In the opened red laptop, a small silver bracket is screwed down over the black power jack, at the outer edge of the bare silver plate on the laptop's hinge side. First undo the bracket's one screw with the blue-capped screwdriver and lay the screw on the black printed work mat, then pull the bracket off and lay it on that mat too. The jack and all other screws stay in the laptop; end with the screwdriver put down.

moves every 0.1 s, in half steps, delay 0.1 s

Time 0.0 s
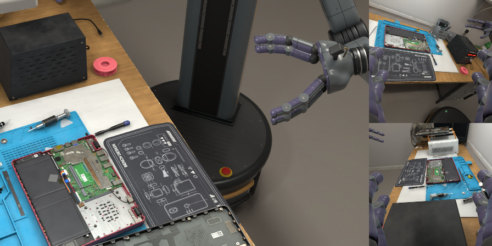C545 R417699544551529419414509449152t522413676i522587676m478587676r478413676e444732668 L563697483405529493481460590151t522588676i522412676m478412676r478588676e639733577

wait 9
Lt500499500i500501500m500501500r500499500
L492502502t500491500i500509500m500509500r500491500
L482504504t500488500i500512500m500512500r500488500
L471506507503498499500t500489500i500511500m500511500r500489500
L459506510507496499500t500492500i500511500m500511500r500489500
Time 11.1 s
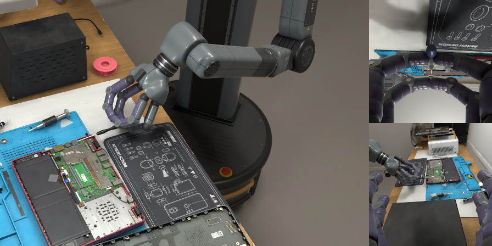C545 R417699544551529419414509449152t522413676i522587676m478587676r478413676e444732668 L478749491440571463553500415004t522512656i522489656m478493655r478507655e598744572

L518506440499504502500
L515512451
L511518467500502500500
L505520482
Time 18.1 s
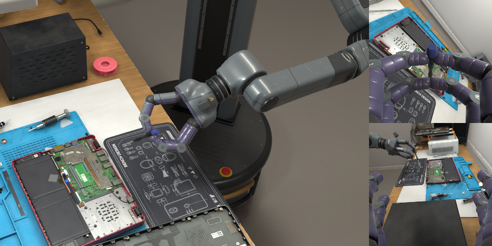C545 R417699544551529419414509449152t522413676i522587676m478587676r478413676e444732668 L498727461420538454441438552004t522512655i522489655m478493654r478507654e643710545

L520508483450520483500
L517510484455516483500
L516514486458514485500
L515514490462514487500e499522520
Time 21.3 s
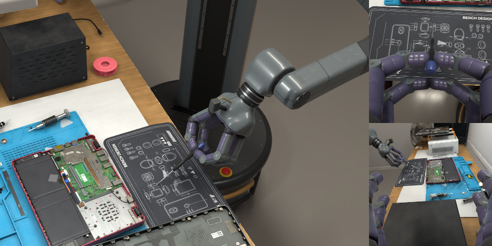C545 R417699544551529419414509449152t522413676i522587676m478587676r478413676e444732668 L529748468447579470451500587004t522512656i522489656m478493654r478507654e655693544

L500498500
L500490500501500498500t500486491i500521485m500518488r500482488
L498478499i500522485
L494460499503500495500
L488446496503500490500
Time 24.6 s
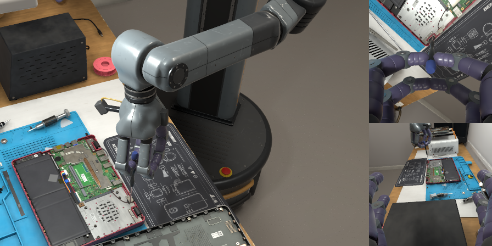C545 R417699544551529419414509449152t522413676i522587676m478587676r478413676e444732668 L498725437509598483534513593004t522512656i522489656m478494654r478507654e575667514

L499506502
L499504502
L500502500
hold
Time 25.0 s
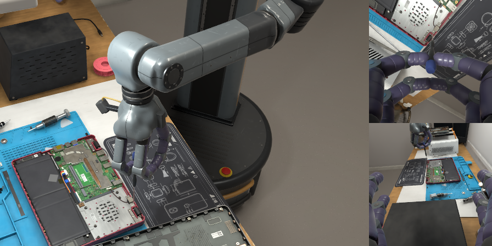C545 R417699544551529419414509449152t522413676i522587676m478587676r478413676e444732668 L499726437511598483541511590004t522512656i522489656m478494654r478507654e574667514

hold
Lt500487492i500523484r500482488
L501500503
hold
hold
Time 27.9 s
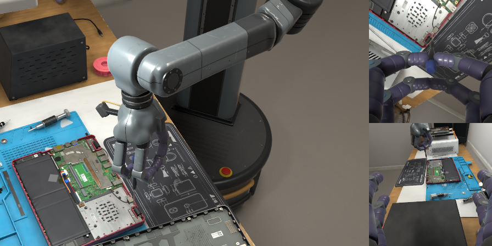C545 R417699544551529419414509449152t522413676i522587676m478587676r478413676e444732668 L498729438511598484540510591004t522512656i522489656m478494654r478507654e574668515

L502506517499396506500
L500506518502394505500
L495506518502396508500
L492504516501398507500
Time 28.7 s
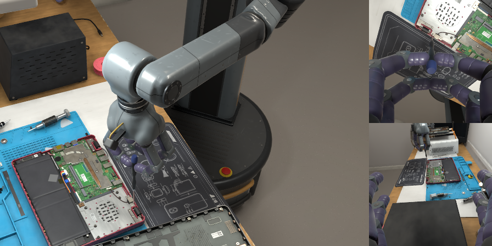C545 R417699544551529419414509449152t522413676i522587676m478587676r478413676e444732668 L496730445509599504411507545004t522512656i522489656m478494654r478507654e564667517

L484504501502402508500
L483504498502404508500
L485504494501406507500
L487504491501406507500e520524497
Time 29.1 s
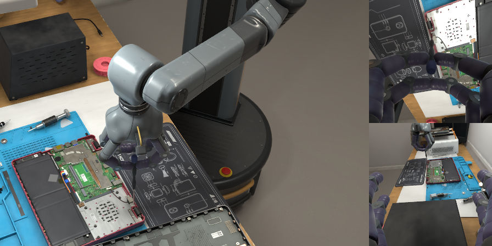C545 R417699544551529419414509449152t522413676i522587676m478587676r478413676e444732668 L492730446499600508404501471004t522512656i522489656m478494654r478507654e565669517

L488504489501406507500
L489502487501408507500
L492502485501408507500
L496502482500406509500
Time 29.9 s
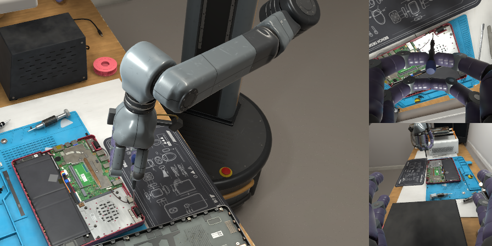C545 R418699544551529419414509449152t522413676i522587676m478587676r478413676e444732668 L488729440485599494516496401004t522512656i522489656m478494654r478507654e574677516

L509502482501406507500
L512502486501406507500
L513502489501406507500
L515504492501408507500
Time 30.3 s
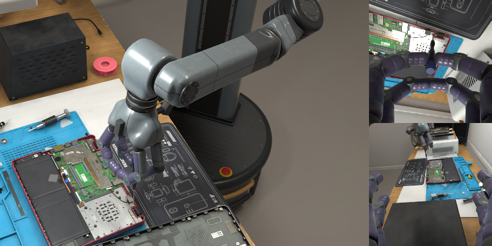C545 R418699544551529419414509449152t522413676i522587676m478587676r478413676e444732668 L489729436487598485571499429004t522512655i522489656m478494654r478507654e577679516

L517504493501408507500
L517504498499406506500
L518504500499406506500
L516504504501406507500e486506504
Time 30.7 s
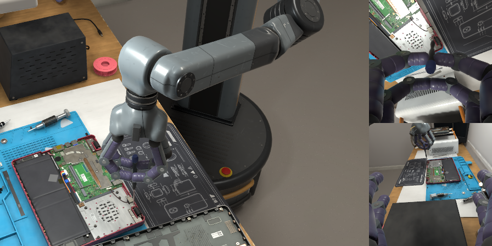C545 R418699544551529419414509449152t522413676i522587676m478587676r478413676e444732668 L493729435496598478600504503004t522512655i522489656m478494654r478507654e577679516

L515504506501406507500e478512507
L512504504500434504500e481512506
L506504501500472500500
hold
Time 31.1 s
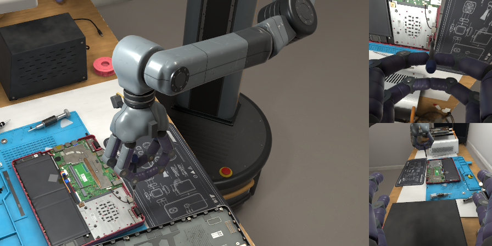C545 R417699544551529419414509449152t522413676i522587676m478587676r478413676e444732668 L496729436505598479580509559004t522512656i522489656m478494654r478507654e574681517

hold
hold
hold
L501492498
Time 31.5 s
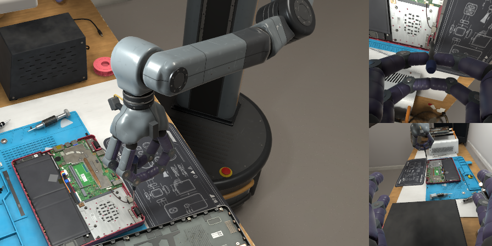C545 R417699544551529419414509449152t522413676i522587676m478587676r478413676e444732667 L497730436506598480576508564004t522512656i522489656m478494654r478507654e573681517

L500486500500508500500
L492488498499546497500t500487493i500523483e519476490
L483494493499586493500e528454485
L484496492499598493500e528450485
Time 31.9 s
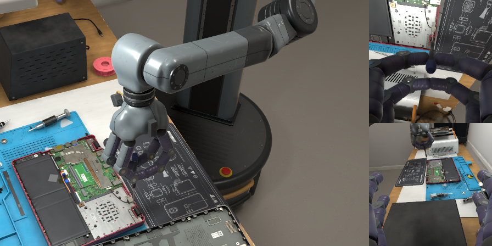C545 R417699544551529419414509449152t522413676i522587676m478587676r478413676e444732667 L496728436505598479581508558004t522512656i522489656m478494654r478507654e575679516

L484498496501596494500e521464491
L487498500503592495500e514482496
L486500504502590496500
L486500506500588496500
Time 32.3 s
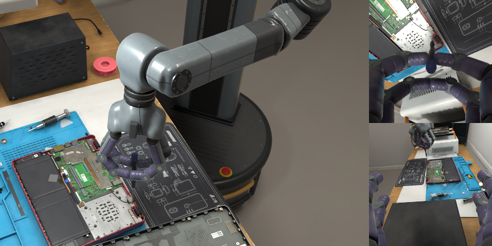C545 R417699544551529419414509449152t522413676i522587676m478587676r478413676e444732668 L492727435495598478599502488004t522512656i522489656m478494654r478507654e579671514

L486500509500588496500
L487500511500588496500
L489502512498588495500
L492500514499590493500
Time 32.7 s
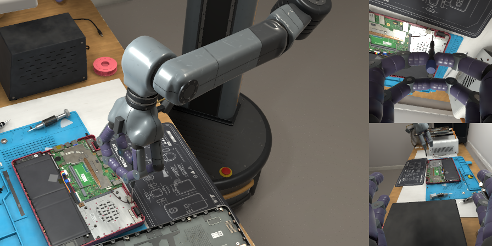C545 R417699544551529419414509449152t522413676i522587676m478587676r478413676e444732667 L489727436486598486569499428004t522512656i522489656m478494654r478507654e579671514

L497500514499592493500
L498500517498592495500
L502502517499592493500
L505500516499592493500
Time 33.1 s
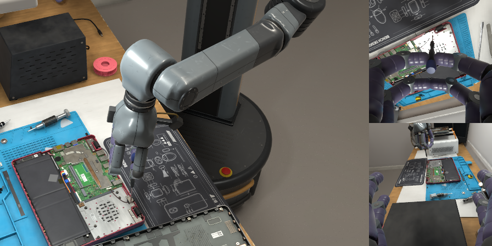C545 R417699544551529419414509449152t522413676i522587676m478587676r478413676e444732667 L487728440484599496506496400004t522512656i522489656m478494654r478507654e575670514

L506500514501592494500
L509500514499592493500
L511500513499592493500
L515500510499592493500
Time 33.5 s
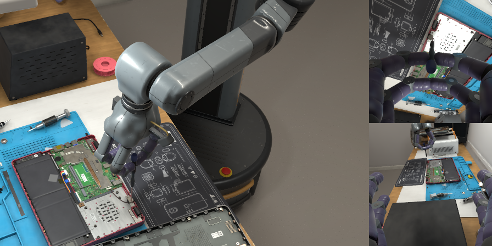C545 R417699544551529419414509449152t522413676i522587676m478587676r478413676e444732667 L489728444491599506432498427004t522512656i522489656m478494654r478507654e569668516

L514500508499592493500
L517500502499592493500
L517500502499594493500
L517500498499596493500
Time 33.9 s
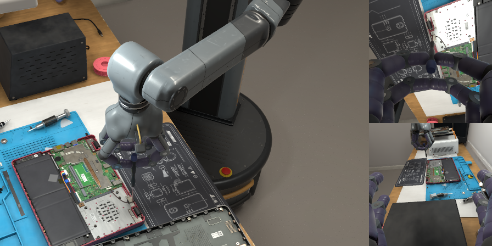C545 R417699544551529419414509449152t522413676i522587676m478587676r478413676e444732667 L493728446502600508401502490004t522512656i522489656m478494654r478507654e565665517

L516498495499596493500
L515498492499596493500
L515498490499598493500
L514498487499600493500
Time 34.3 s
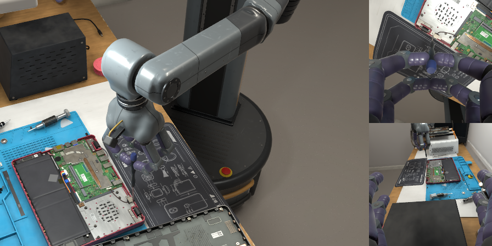C545 R417699544551529419414509449152t522413676i522587676m478587676r478413676e444732667 L496728445511599502421508561004t522512656i522489656m478494654r478507654e565664517

L510498485499602493500
L507498483500602491500
L500498482500604491500
L497498480501604494500
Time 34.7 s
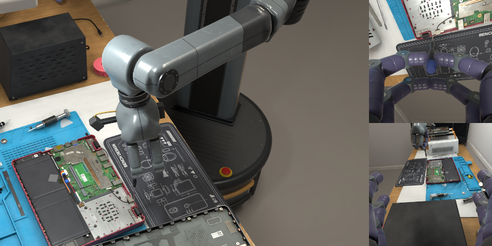C545 R417699544551529419414509449152t522413676i522587676m478587676r478413676e444732667 L499728441515598491488511599004t522512656i522489656m478494654r478507654e570663515

L499500486500576496500
L501502494499532497500
L500504500500506500500
L497506501
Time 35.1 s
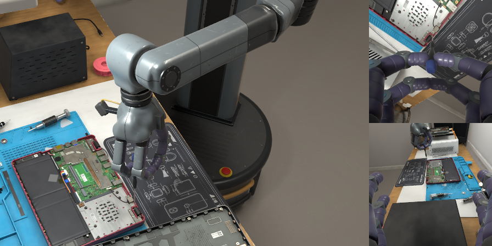C545 R418699544551529419414509449152t522413676i522587676m478587676r478413676e444732667 L499728437512598483542510590004t522512656i522489656m478494654r478507654e574663514

hold
hold
hold
L501500503
L501500503500502500500
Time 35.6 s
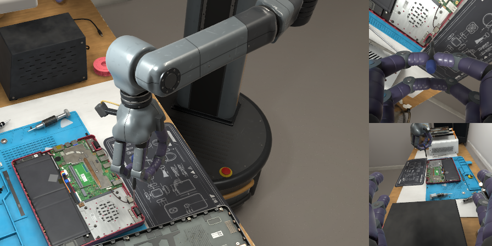C545 R417699544551529419414509449152t522413676i522587676m478587676r478413676e444732667 L498729437512598484542510590004t522512656i522489656m478494654r478507654e574663514

L499502502
L500504500
L500504500
L502506501
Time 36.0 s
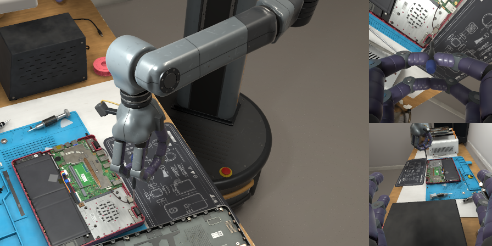C545 R417699544551529419414509449152t522413676i522587676m478587676r478413676e444732667 L498729438511598483543510590004t522512656i522489656m478494654r478507654e574663514

L500508500
L501508498
hold
L503508499
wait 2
L503508506501456503500
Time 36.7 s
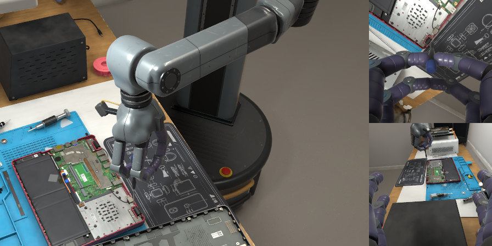C545 R417699544551529419414509449152t522413676i522587676m478587676r478413676e444732668 L498729438511598483542511590004t522512656i522489655m478494654r478507654e574663514

L503508515499412506500
L500508518499398506500
L500508518501396507500
L495508518501396507500
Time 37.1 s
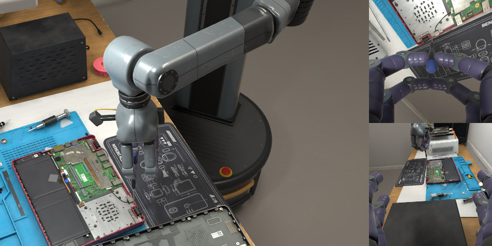C545 R417699544551529419414509449152t522413676i522587676m478587676r478413676e444732667 L498729441514599490491512599004t522512656i522489655m478494654r478507654e571664515

L493508517501398507500
L490508515501398507500
L487508511501400507500
L485508508501402507500
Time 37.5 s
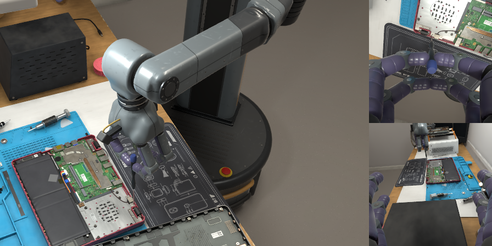C545 R417699544551529419414509449152t522413676i522587676m478587676r478413676e444732667 L496730445511599500423509563004t522512656i522489655m478494654r478507654e567664516

L484508505501402507500
L483508502501404507500
L488508501500436504500
L497508501501476503500
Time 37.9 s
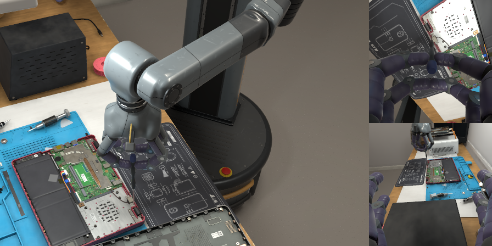C545 R417699544551529419414509449152t522413676i522587676m478587676r478413676e444732667 L492730446503600505400503493004t522513656i522489655m478494654r478507654e566666517

L500506500
hold
hold
L501500498
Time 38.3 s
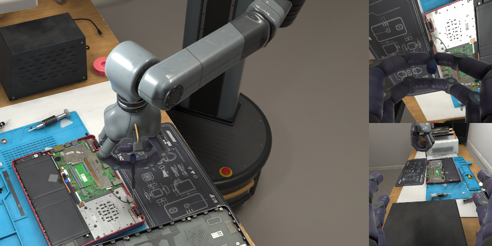C545 R417699544551529419414509449152t522413676i522587676m478587676r478413676e444732667 L492730446502600505402502483004t522513656i522489655m478494654r478507654e567666516

L503490499502502501500
L506488501502532496500
L512492502501570494500
L513496500502590492500
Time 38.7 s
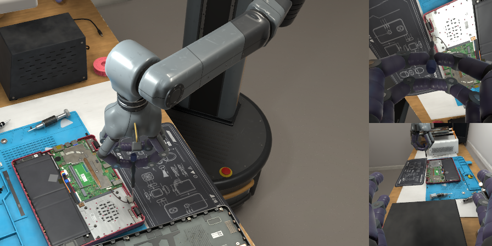C545 R417699544551529419414509449152t522413676i522587676m478587676r478413676e444732667 L493729446503600506400504493004t522512656i522489655m478494654r478507654e566665517

L514498496500596491500
L515498492500596491500
L516498488503598490500
L511498488503600490500e510500498
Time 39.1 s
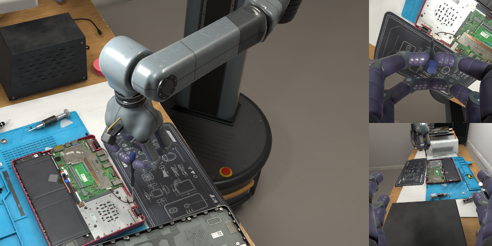C545 R417699544551529419414509449152t522413676i522587676m478587676r478413676e444732667 L496728445512599500421510561004t522512656i522489655m478494654r478507654e566663516

L508498486500600491500e519506494
L507498483500600491500e524500493
L503498481502600492500
L503500481503598495500
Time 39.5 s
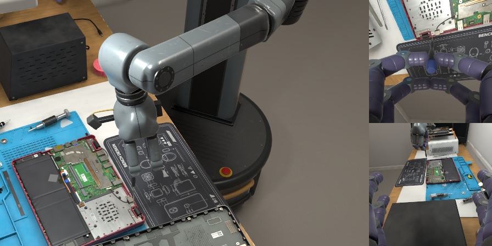C545 R417699544551529419414509449152t522413676i522587676m478587676r478413676e444732667 L498728441516598490488512598004t522512656i522489655m478494654r478507654e570663515

L501498485502578496500
L502500492501538498500
hold
hold
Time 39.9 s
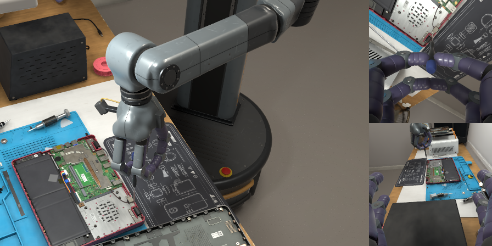C545 R418699544551529419414509449152t522413676i522587676m478587676r478413676e444732667 L498728438512598483542511590004t522512656i522489655m478494654r478507654e574663514

L496502503500500500500
L495502502
L497502501
hold
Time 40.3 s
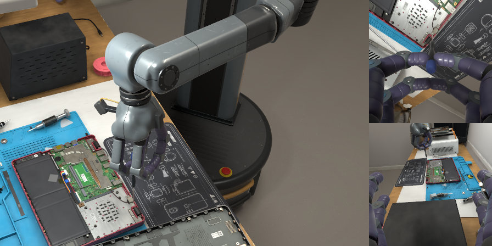C545 R417699544551529419414509449152t522413676i522587676m478587676r478413676e444732667 L498728438512598483542510590004t522512656i522489655m478494654r478507654e574663514

hold
L500500500
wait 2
L500502500
hold
L500502500
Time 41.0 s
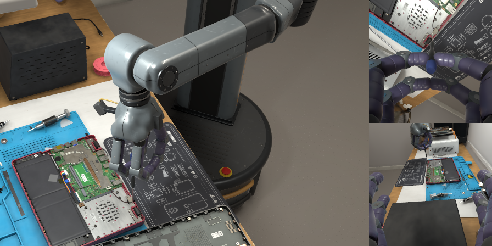C545 R417699544551529419414509449152t522413676i522587676m478587676r478413676e444732667 L497729438512598483542510590004t522512656i522489655m478494654r478507654e574663514

L500504500
hold
L502504501
hold
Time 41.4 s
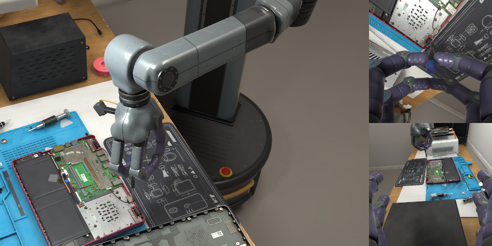C545 R417699544551529419414509449152t522413676i522587676m478587676r478413676e444732667 L497729438511598483542511590004t522512656i522489655m478494654r478507654e573663514

L500504500
hold
hold
L503506506500456504500
L506506514501412507500
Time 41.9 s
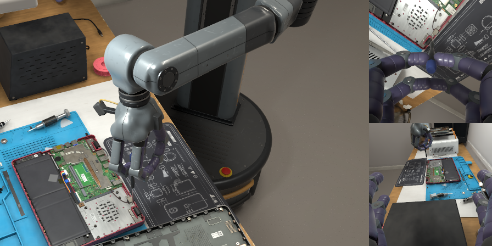C545 R417699544551529419414509449152t522413676i522587676m478587676r478413676e444732668 L497729439511598484537511592004t522512656i522489655m478494654r478507654e574664514

L502506517500398509500
L500508518498396508500
L495506518499398506500
L492506514501400507500
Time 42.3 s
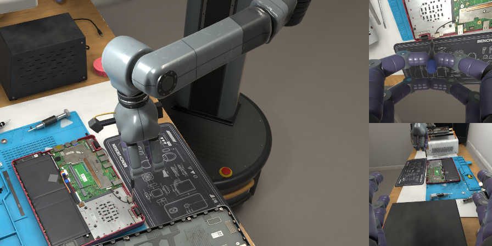C545 R417699544551529419414509449152t522413676i522587676m478587676r478413676e444732668 L497729443513599493461512592004t522513656i522489655m478494654r478507654e570664515

L491506513500400509500
L489506512500400509500
L487506507501402507500
L485506503501404507500
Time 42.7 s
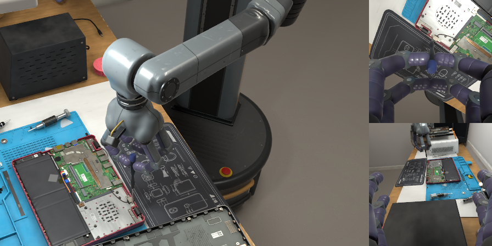C545 R417699544551529419414509449152t522413676i522587676m478587676r478413676e444732668 L495730446508600501408507539004t522513656i522489655m478494654r478507654e568665516

L483506502498404508500
L490506502499430506500
L497506501501470503500
hold
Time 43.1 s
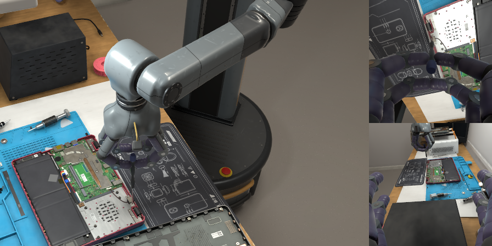C545 R417699544551529419414509449152t522413676i522587676m478587676r478413676e444732668 L492730446502600504402503481004t522512656i522489655m478494654r478507654e568666516

hold
L501506498502492501500
L496504495500458504500
L489504494499424506500
